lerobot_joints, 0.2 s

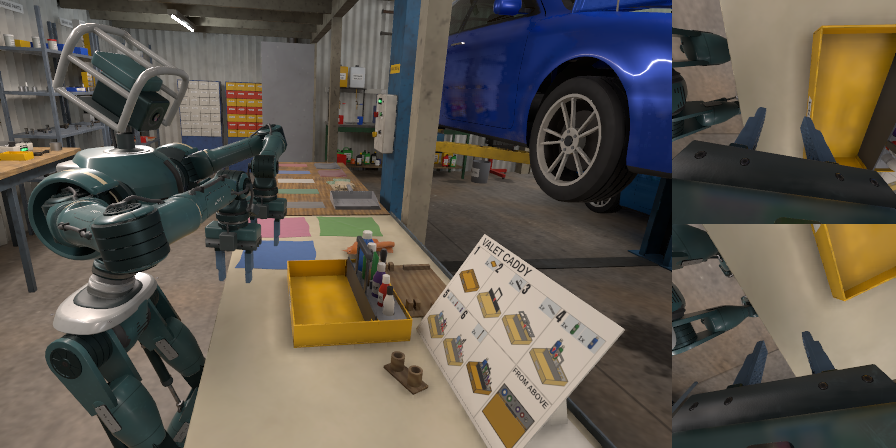R joints 101 43 -89 128 102 -92 -4, 329 -129 183, 0 0 -100, 100 -1 0, 50. L joints 112 38 -102 125 -74 82 -6, 338 110 179, -1 0 -100, 100 0 -1, 50. Torso joints 407. Base. Camera 610 -940 588, -7 95 -31, 100 8 4
{"right_j1.pos": 101.0, "right_j2.pos": 43.2, "right_j3.pos": -89.1, "right_j4.pos": 128.3, "right_j5.pos": 101.5, "right_j6.pos": -91.6, "right_j7.pos": -4.3, "right_grip.pos": 45, "left_j1.pos": 111.9, "left_j2.pos": 38.1, "left_j3.pos": -101.7, "left_j4.pos": 125.1, "left_j5.pos": -74.4, "left_j6.pos": 82.0, "left_j7.pos": -6.0, "left_grip.pos": 45, "t1.pos": 407.1, "forward.pos": 0.0, "left.pos": 0.0, "turn_left.pos": 0.0}

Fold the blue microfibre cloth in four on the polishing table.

{"right_j1.pos": 100.9, "right_j2.pos": 43.5, "right_j3.pos": -89.1, "right_j4.pos": 128.4, "right_j5.pos": 101.4, "right_j6.pos": -91.5, "right_j7.pos": -4.5, "right_grip.pos": 45, "left_j1.pos": 111.9, "left_j2.pos": 37.7, "left_j3.pos": -101.7, "left_j4.pos": 124.9, "left_j5.pos": -74.3, "left_j6.pos": 82.0, "left_j7.pos": -5.9, "left_grip.pos": 45, "t1.pos": 407.2, "forward.pos": -13.7, "left.pos": 14.1, "turn_left.pos": 5.9}
